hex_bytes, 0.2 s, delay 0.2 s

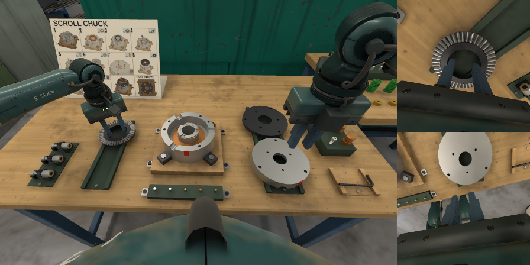R 215 290 243, 0 100 0, 100 0 -5, 20. L -281 438 422, 1 100 1, -84 1 -55, 35. Base. Head 2 47. Camera 1331, 0 73 68, 100 0 0

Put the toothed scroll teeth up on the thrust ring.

800800800800800800D06800800800800800800AF5800800800800800
